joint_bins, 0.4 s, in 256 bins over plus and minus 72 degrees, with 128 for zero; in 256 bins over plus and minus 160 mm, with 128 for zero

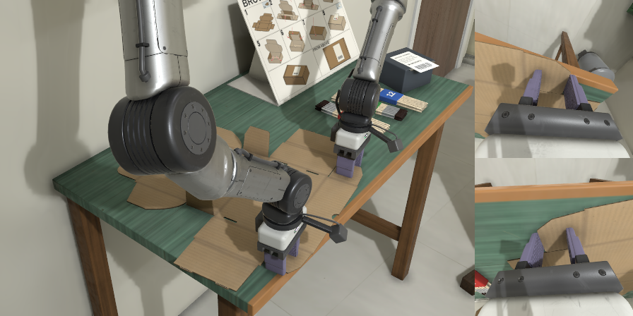R joints -25 34 -79 85 -25 -47 95, -135 -181 15, 0 6 -100, -3 100 6, 42. L joints -25 32 -80 84 -26 -49 100, -144 158 15, 0 -6 -100, -3 100 -6, 41. Torso joints 657. Base. Camera -476 836 770, 44 -69 -58, -85 -53 -1

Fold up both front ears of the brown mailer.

127 131 126 137 128 123 128 109 126 131 128 137 128 124 126 108 128 128 128 128
